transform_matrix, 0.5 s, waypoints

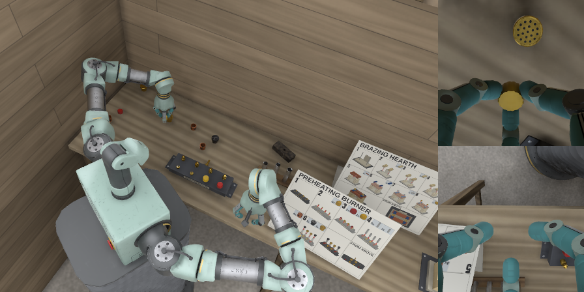R 375 -217 1112, 0 0 -100, 0 100 0, 41, tips 0 -29 147, 25 14 147, -25 14 147. L 416 451 945, 0 0 -100, 100 -1 0, 20, tips 0 18 146, 16 -9 146, -15 -9 146. Base. Camera -100 -503 2232, 40 42 -81, 81 -58 10
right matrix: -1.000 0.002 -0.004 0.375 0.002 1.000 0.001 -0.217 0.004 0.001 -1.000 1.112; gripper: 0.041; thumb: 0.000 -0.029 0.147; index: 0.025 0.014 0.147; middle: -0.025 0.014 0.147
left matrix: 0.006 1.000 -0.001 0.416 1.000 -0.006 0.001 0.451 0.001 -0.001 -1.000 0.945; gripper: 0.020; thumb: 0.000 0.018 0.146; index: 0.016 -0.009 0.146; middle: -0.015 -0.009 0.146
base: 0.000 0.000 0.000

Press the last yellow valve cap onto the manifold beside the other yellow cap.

right matrix: -1.000 0.002 -0.003 0.375 0.002 1.000 0.002 -0.218 0.003 0.002 -1.000 1.112; index: 0.025 0.015 0.147; middle: -0.025 0.015 0.147
left matrix: 0.007 1.000 -0.005 0.386 1.000 -0.007 -0.005 0.243 -0.005 -0.004 -1.000 0.959; gripper: 0.005; thumb: 0.000 0.004 0.140; index: -0.001 0.001 0.136; middle: 0.001 0.002 0.136
base: 0.000 0.000 0.001
